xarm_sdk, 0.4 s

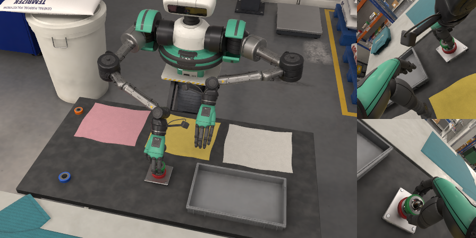R 591 -2 65, 0 0 -100, 100 1 0, 46, tips 15 16 124, 24 76 125, 6 78 125, -10 42 56, -22 41 51. L 459 139 147, 0 0 -100, -100 0 0, 96, tips 15 12 123, 21 -106 124, 4 -106 125, -13 -107 122, -28 -104 102. Base. Camera 1518 296 1193, -72 -17 -67, -24 97 1
right.set_servo_cartesian([591.5, -2.2, 65.3, -179.9, 0.0, 90.8])
right.set_gripper_position(404)
right.move_thumb(14.8, 16.4, 124.5)
right.move_index(23.7, 76.1, 125.1)
right.move_middle(5.7, 77.9, 124.8)
right.move_ring(-10.4, 42.4, 55.9)
right.move_little(-21.9, 41.4, 50.7)
left.set_servo_cartesian([458.6, 138.8, 146.7, -179.9, 0.0, -89.9])
left.set_gripper_position(850)
left.move_thumb(15.1, 12.0, 123.1)
left.move_index(21.1, -105.7, 124.2)
left.move_middle(4.0, -106.2, 125.3)
left.move_ring(-12.5, -106.9, 121.5)
left.move_little(-28.1, -104.4, 102.2)
base.move(0.0, 0.0, 0.0)

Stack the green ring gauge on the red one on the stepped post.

right.set_servo_cartesian([591.4, -2.4, 44.8, -180.1, 0.0, 90.7])
right.set_gripper_position(339)
right.move_thumb(14.8, 18.8, 124.5)
right.move_index(23.7, 75.2, 125.1)
right.move_middle(5.3, 76.5, 124.9)
right.move_ring(-10.1, 42.2, 56.0)
right.move_little(-21.5, 41.4, 50.7)
left.set_servo_cartesian([458.2, 138.9, 146.9, -179.8, 0.0, -89.9])
base.move(0.1, 0.0, 0.0)
